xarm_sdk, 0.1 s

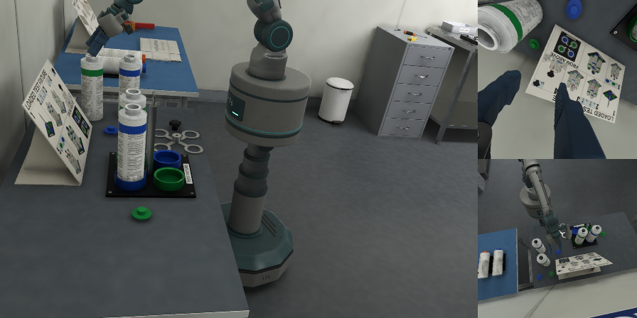R 721 -72 1083, 52 -5 -85, 11 99 0, 62. Base. Camera 1080 1515 1584, -48 -74 -48, -87 47 15
arm.set_servo_cartesian([720.8, -72.2, 1083.4, 179.7, 31.6, 173.5])
arm.set_gripper_position(582)
base.move(0.0, 0.0, 0.0)

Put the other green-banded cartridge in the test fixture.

arm.set_servo_cartesian([710.2, -102.8, 1084.7, 179.7, 31.5, 170.7])
arm.set_gripper_position(611)
